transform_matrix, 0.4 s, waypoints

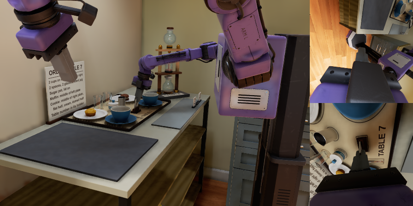R 517 -440 80, 25 0 -97, -95 21 -24, 3. L 458 481 368, -7 -53 -85, -22 -82 53, 0. Base. Camera 201 1000 464, 15 -95 -26, -99 -16 2
right matrix: -0.209 -0.946 0.248 0.517 -0.977 0.215 -0.003 -0.440 -0.051 -0.243 -0.969 0.080; gripper: 0.003
left matrix: 0.973 -0.222 -0.067 0.458 -0.223 -0.818 -0.530 0.481 0.063 0.530 -0.845 0.368; gripper: 0.000
base: 0.000 0.000 0.000

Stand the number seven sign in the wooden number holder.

right matrix: -0.224 -0.969 0.107 0.523 -0.971 0.231 0.062 -0.439 -0.084 -0.090 -0.992 0.075; gripper: 0.000
left matrix: 0.973 -0.222 -0.067 0.458 -0.223 -0.818 -0.530 0.481 0.063 0.531 -0.845 0.368
